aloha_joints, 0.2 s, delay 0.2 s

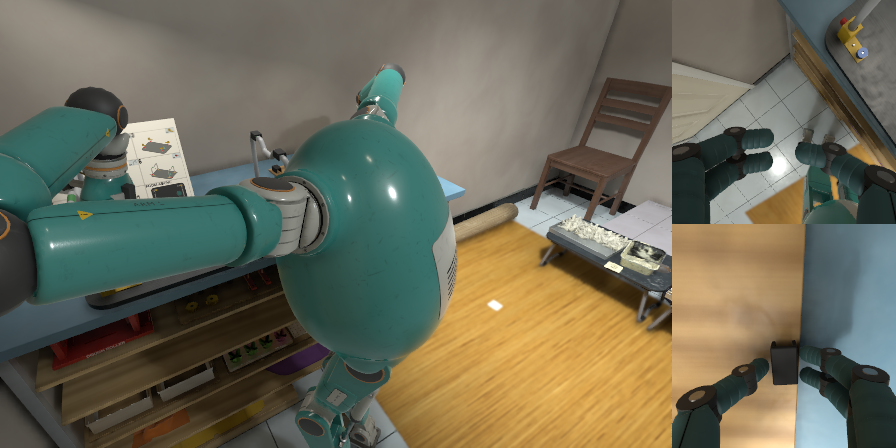R joints 70 107 -109 56 -42 61 -112, 240 -777 884, 0 -1 -100, -48 -88 1, 28, tips 0 -23 146, 12 23 147, -12 23 146. L joints 108 103 -68 138 -69 97 -16, 307 314 1098, 14 13 -98, 24 -97 -10, 18, tips 0 18 129, 12 -17 131, -12 -17 131. Torso joints 468. Base. Camera -238 619 1466, 34 -77 -54, -92 -40 -1
[1.891, 1.796, -1.179, 2.414, -1.209, 1.686, -0.277, 0.14, 0.000, 0.018, 0.129, 0.012, -0.017, 0.131, -0.012, -0.017, 0.131, 1.216, 1.860, -1.911, 0.983, -0.727, 1.065, -1.957, 0.23, 0.000, -0.023, 0.146, 0.012, 0.023, 0.147, -0.012, 0.023, 0.146, 0.468, 0.000, 0.000, 0.000]

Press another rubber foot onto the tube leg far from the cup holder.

[1.891, 1.795, -1.179, 2.414, -1.210, 1.686, -0.276, 0.14, 0.000, 0.018, 0.129, 0.012, -0.017, 0.131, -0.012, -0.016, 0.131, 1.204, 1.850, -1.915, 0.979, -0.712, 1.052, -1.963, 0.15, 0.000, -0.014, 0.143, 0.012, 0.015, 0.145, -0.012, 0.016, 0.146, 0.468, 0.000, 0.000, 0.000]
